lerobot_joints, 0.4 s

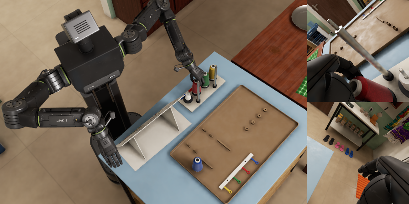R joints 130 38 -115 109 84 -67 72, 534 -118 470, 0 0 -100, 100 0 0, 81, tips 13 -10 103, 18 89 104, 3 90 105, -11 90 102, -24 88 86. L joints 94 129 -139 122 20 -26 58, 220 490 121, 0 0 -100, -93 -37 0, 36, tips 12 -13 104, 20 -62 105, 5 -62 105, -8 -36 47, -18 -35 43. Torso joints 816. Base. Camera 1179 -143 1763, -51 18 -84, 49 86 -11
{"right_j1.pos": 129.8, "right_j2.pos": 37.5, "right_j3.pos": -115.1, "right_j4.pos": 108.6, "right_j5.pos": 84.4, "right_j6.pos": -67.3, "right_j7.pos": 71.7, "right_grip.pos": 100, "right_thumb_x.pos": 12.5, "right_thumb_y.pos": -10.4, "right_thumb_z.pos": 103.3, "right_index_x.pos": 17.7, "right_index_y.pos": 89.0, "right_index_z.pos": 104.3, "right_middle_x.pos": 3.3, "right_middle_y.pos": 89.6, "right_middle_z.pos": 105.3, "right_ring_x.pos": -10.5, "right_ring_y.pos": 89.9, "right_ring_z.pos": 102.2, "right_little_x.pos": -23.7, "right_little_y.pos": 87.8, "right_little_z.pos": 85.8, "left_j1.pos": 94.4, "left_j2.pos": 128.7, "left_j3.pos": -139.4, "left_j4.pos": 122.5, "left_j5.pos": 19.9, "left_j6.pos": -26.0, "left_j7.pos": 58.2, "left_grip.pos": 45, "left_thumb_x.pos": 12.4, "left_thumb_y.pos": -13.1, "left_thumb_z.pos": 104.4, "left_index_x.pos": 20.1, "left_index_y.pos": -61.9, "left_index_z.pos": 105.3, "left_middle_x.pos": 5.1, "left_middle_y.pos": -62.3, "left_middle_z.pos": 105.2, "left_ring_x.pos": -8.1, "left_ring_y.pos": -35.7, "left_ring_z.pos": 47.0, "left_little_x.pos": -18.4, "left_little_y.pos": -35.2, "left_little_z.pos": 42.5, "t1.pos": 815.9, "forward.pos": 0.0, "left.pos": 0.0, "turn_left.pos": 0.0}

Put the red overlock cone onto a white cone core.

{"right_j1.pos": 129.8, "right_j2.pos": 37.5, "right_j3.pos": -115.1, "right_j4.pos": 108.6, "right_j5.pos": 84.4, "right_j6.pos": -67.3, "right_j7.pos": 71.8, "right_grip.pos": 100, "right_thumb_x.pos": 12.5, "right_thumb_y.pos": -10.3, "right_thumb_z.pos": 103.3, "right_index_x.pos": 17.8, "right_index_y.pos": 89.0, "right_index_z.pos": 104.3, "right_middle_x.pos": 3.3, "right_middle_y.pos": 89.6, "right_middle_z.pos": 105.3, "right_ring_x.pos": -10.6, "right_ring_y.pos": 89.9, "right_ring_z.pos": 102.2, "right_little_x.pos": -23.7, "right_little_y.pos": 87.8, "right_little_z.pos": 85.8, "left_j1.pos": 94.9, "left_j2.pos": 128.6, "left_j3.pos": -139.9, "left_j4.pos": 122.3, "left_j5.pos": 19.6, "left_j6.pos": -26.2, "left_j7.pos": 58.3, "left_grip.pos": 27, "left_thumb_x.pos": 12.4, "left_thumb_y.pos": -18.1, "left_thumb_z.pos": 103.9, "left_index_x.pos": 19.6, "left_index_y.pos": -58.9, "left_index_z.pos": 104.9, "left_middle_x.pos": 5.1, "left_middle_y.pos": -59.3, "left_middle_z.pos": 104.7, "left_ring_x.pos": -8.2, "left_ring_y.pos": -35.4, "left_ring_z.pos": 47.2, "left_little_x.pos": -18.1, "left_little_y.pos": -35.3, "left_little_z.pos": 42.5, "t1.pos": 816.0, "forward.pos": 0.1, "left.pos": 0.0, "turn_left.pos": 0.0}
